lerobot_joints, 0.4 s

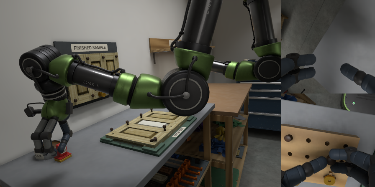R joints 6 -19 123 -39 -88 -114, 357 -322 55, 1 -3 -100, -24 97 -3, 3, tips 0 -10 128, 12 10 130, -12 10 130. L joints 28 9 103 19 -111 98, 452 438 92, -18 33 -93, 44 -81 -38, 36, tips 0 27 129, 12 -26 130, -12 -26 131. Torso joints 716. Base. Camera 3 678 320, 56 -81 -19, -83 -55 -9
{"right_j1.pos": 5.8, "right_j2.pos": -18.6, "right_j3.pos": 122.5, "right_j4.pos": -38.9, "right_j5.pos": -87.6, "right_j6.pos": -113.9, "right_grip.pos": 2, "right_thumb_x.pos": 0.0, "right_thumb_y.pos": -9.8, "right_thumb_z.pos": 128.2, "right_index_x.pos": 11.5, "right_index_y.pos": 9.9, "right_index_z.pos": 129.7, "right_middle_x.pos": -11.5, "right_middle_y.pos": 10.1, "right_middle_z.pos": 129.9, "left_j1.pos": 27.8, "left_j2.pos": 9.1, "left_j3.pos": 102.8, "left_j4.pos": 19.1, "left_j5.pos": -110.6, "left_j6.pos": 97.5, "left_grip.pos": 29, "left_thumb_x.pos": 0.0, "left_thumb_y.pos": 27.1, "left_thumb_z.pos": 129.4, "left_index_x.pos": 11.5, "left_index_y.pos": -26.0, "left_index_z.pos": 130.1, "left_middle_x.pos": -11.5, "left_middle_y.pos": -26.2, "left_middle_z.pos": 131.0, "t1.pos": 716.2, "forward.pos": 0.0, "left.pos": 0.0, "turn_left.pos": 0.0}

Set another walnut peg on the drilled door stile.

{"right_j1.pos": -20.9, "right_j2.pos": -19.3, "right_j3.pos": 123.5, "right_j4.pos": -41.5, "right_j5.pos": -98.4, "right_j6.pos": -101.7, "right_grip.pos": 0, "right_thumb_x.pos": 0.0, "right_thumb_y.pos": -7.3, "right_thumb_z.pos": 126.8, "right_index_x.pos": 11.5, "right_index_y.pos": 8.0, "right_index_z.pos": 128.9, "right_middle_x.pos": -11.5, "right_middle_y.pos": 8.0, "right_middle_z.pos": 129.0, "left_j1.pos": 27.8, "left_j2.pos": 9.2, "left_j3.pos": 102.7, "left_j4.pos": 19.1, "left_j5.pos": -110.5, "left_j6.pos": 97.5, "left_grip.pos": 29, "left_thumb_x.pos": 0.0, "left_thumb_y.pos": 26.9, "left_thumb_z.pos": 129.3, "left_index_x.pos": 11.5, "left_index_y.pos": -26.1, "left_index_z.pos": 130.1, "left_middle_x.pos": -11.5, "left_middle_y.pos": -25.8, "left_middle_z.pos": 130.8, "t1.pos": 716.2, "forward.pos": 0.0, "left.pos": 0.1, "turn_left.pos": 0.0}
